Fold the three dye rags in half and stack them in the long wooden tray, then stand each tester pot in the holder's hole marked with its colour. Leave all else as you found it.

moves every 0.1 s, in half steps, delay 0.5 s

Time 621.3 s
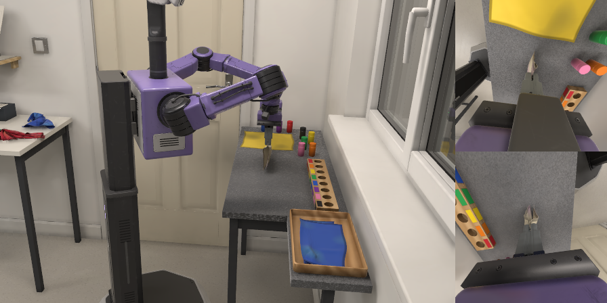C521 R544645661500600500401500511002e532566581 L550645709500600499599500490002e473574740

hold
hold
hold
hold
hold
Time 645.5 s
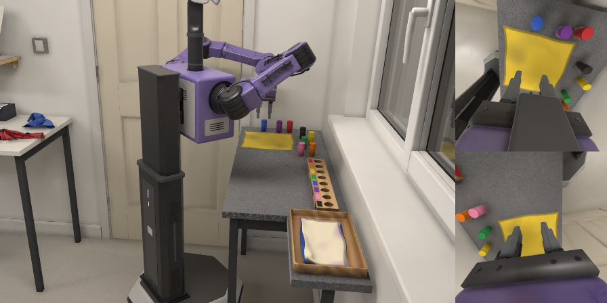C521 R543638723500600500400500510040e567558647 L550638772500600500599500490040e469570788

R502506504 L502504504
R508514511 L508514511
R517530523 L517528523
R524544535 L524544535
R529562545 L530562543
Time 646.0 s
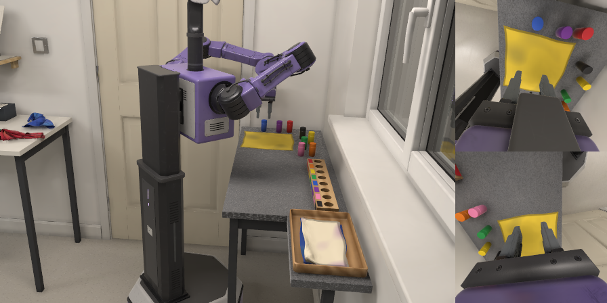C521 R544638723500600500400500510040e567558647 L550638772500600500599500490040e469570788

R532578551500502500500e507556551 L532578546
R530592547 L530590543
R527600537 L526600536
R518608524 L518606524
R509610513e507564533 L509610513
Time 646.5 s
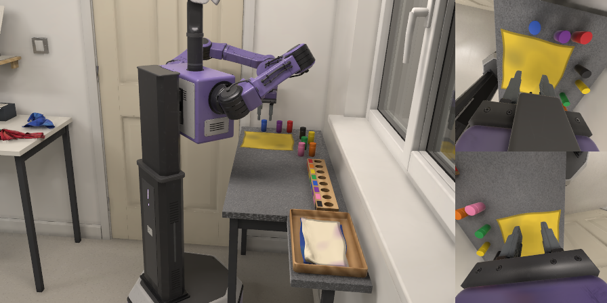C521 R547645728500600500400500510040e567561651 L554645777500600500599500490040e472573788

R503606505e506558524 L503604505
R501594502e506556519 L501594502
R500574500 L500574500
R500552500 L500552500
R500530500 L499530498
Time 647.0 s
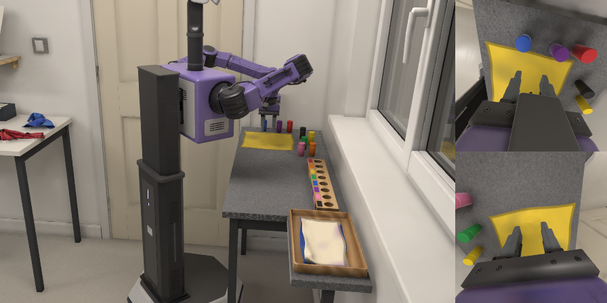C521 R551664735500600499401500510040e568572660 L558664782500600500599500490040e478582787

hold
hold
L500502500
hold
hold
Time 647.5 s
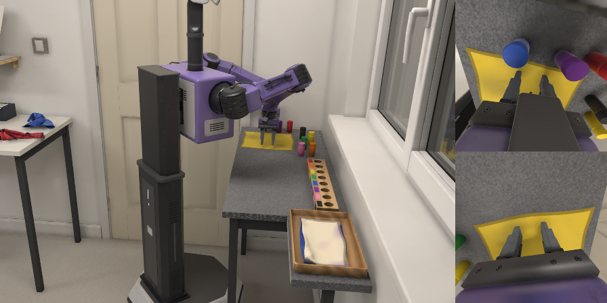C521 R551675735500600500401500510040e568580663 L558675783500600500599500490040e480590787

R500500500
R500504500 L499502498
R500506500 L499506498
R500510500 L499510498
R500510500 L500512500
R500510500 L500512500
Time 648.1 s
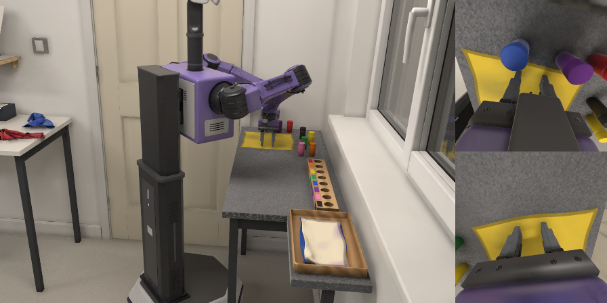C521 R551676735500600500401500510040e569581663 L558676783500600500599500490040e480590787

R499510498 L500510500
R499510498 L500510500
R500510500 L500512500
L500510500
hold
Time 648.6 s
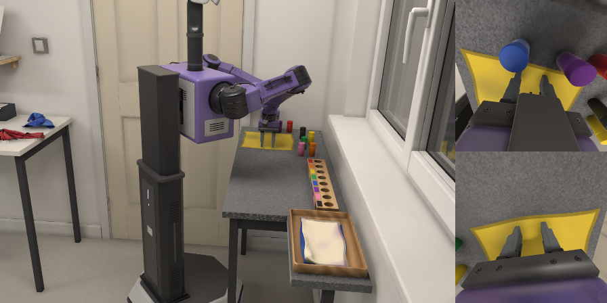C521 R551678735500600500401500511040e568582663 L558678783500600500599500490040e480591787

R500508500
L500508500
hold
hold
hold
L500510500
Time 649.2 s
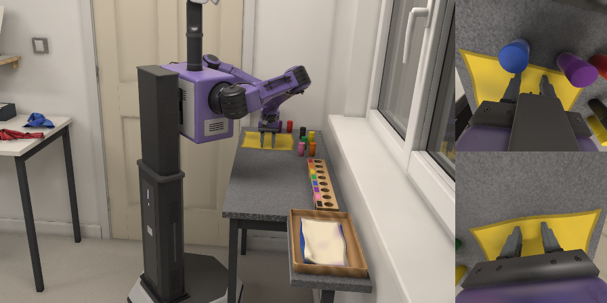C521 R551678735500600500401500511040e568582664 L558678783500600500599500490040e480591787

hold
hold
R500506500500500500492 L500508500498500501492
hold
R500508500 L500510500500500500493
R500508500500500500493
hold
L500508500
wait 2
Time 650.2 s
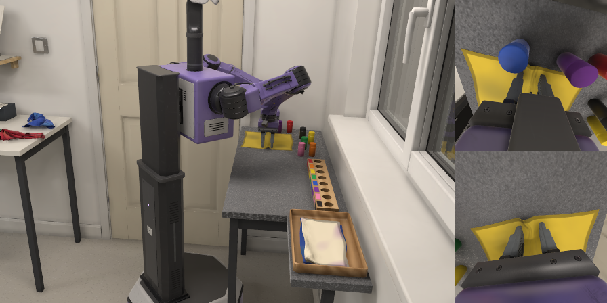C521 R551678735500600500401500511026e568582664 L558678783500600500599500490026e480591787

L500510500
R502508499500500500503
hold
hold
R500508500500500500497
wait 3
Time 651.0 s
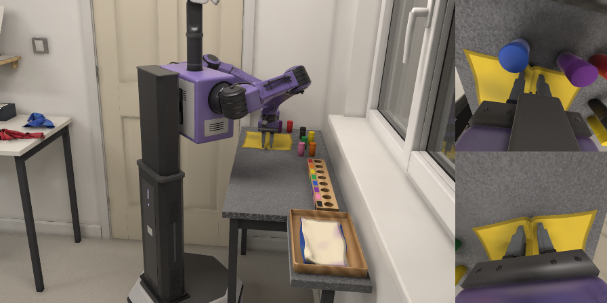C521 R551678735500600500401500511028e568582664 L558678783500600501599500490026e480591787

hold
R502508499500500500492 L500508500498500501492
hold
R503508501500500500497 L501510502498500501496
hold
hold
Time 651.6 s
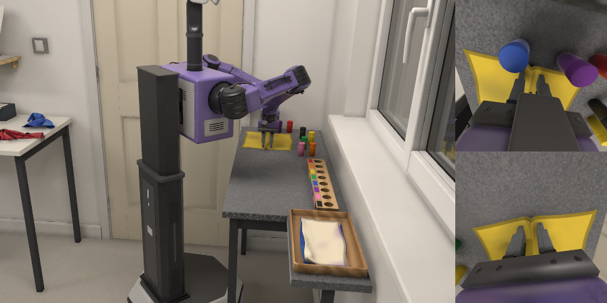C521 R551678735500600500401500511018e568582664 L558678783500600501599500490026e480591787

hold
hold
hold
L501508502
hold
hold
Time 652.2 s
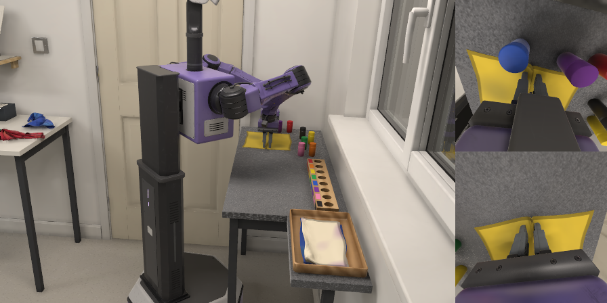C521 R551678735500600500401500511016e568582664 L558678782500600500599500490016e480591787

hold
R503508501500500500493 L501510502500500500493
hold
L501510502500500500496
R502508499500500500497 L500508500500500500497
L501508502498502501497
R504508500500500500497 L501510502
hold
L501510502500500500500
hold
R504510500 L501508502
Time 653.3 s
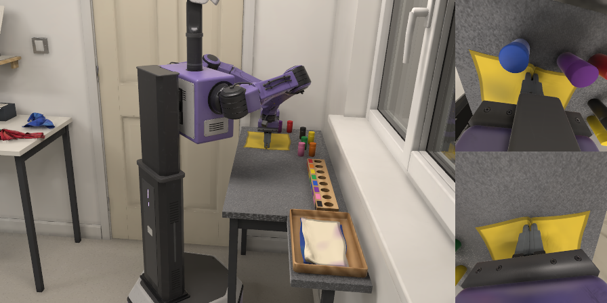C521 R551678735500600500401500511003e568582664 L558678782501600500599499490002e480591787

hold
L501510502
R504508500
hold
hold
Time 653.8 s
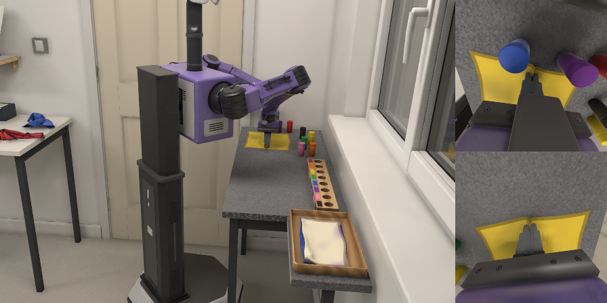C521 R551678735500600501401500511002e568582664 L558678782501600500599499490002e480591787

R504504500 L501504502
R504496500 L500498500
R504482498 L502484499
R502466499499498498500 L502468499
R499450498 L501450497
R498438496 L499436494501500502500
R499432494497500499500e501466481 L499430494
R499430494e500464479 L498430492499500503500
R499430494498500501500 L499430494
R499430494 L498430492
R496430493 L498430492
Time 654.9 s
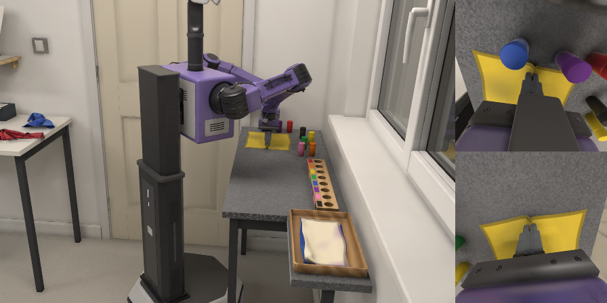C521 R551673735501600500401501510002e568577662 L558674782500600500599500489002e479588787

R495430491 L497428490
R494430489e496464477 L496430489
R495430487e496464475 L495430487
R490432482e496466472 L490432482
R486434478e495464471 L486434478
